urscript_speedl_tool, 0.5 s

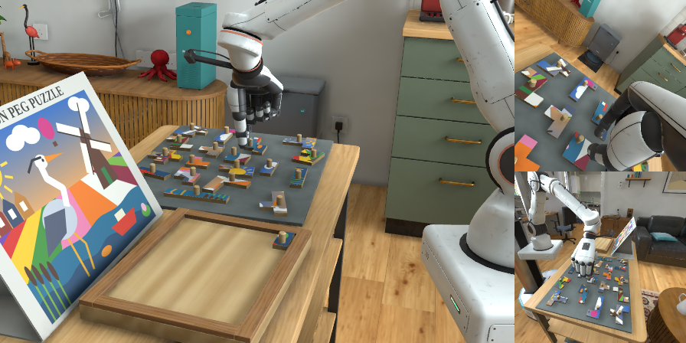R -14 480 1430, 0 100 0, 21 0 98, 3, tips 21 49 177, 22 84 178, 9 62 105, -14 57 94, -30 55 85. Base. Camera 1301, 1 37 93, 100 -3 0

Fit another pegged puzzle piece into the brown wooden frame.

speedl(in_tool([0.031, -0.002, -0.010, 0.00, 0.00, 0.00]), a=5)
rq_move(249)
set_thumb([0.000, 0.000, 0.000])
set_index([0.000, 0.000, 0.000])
set_middle([0.000, 0.000, 0.000])
set_ring([0.000, 0.000, 0.000])
set_little([0.000, 0.000, 0.000])
set_base([0.000, 0.000, 0.000])
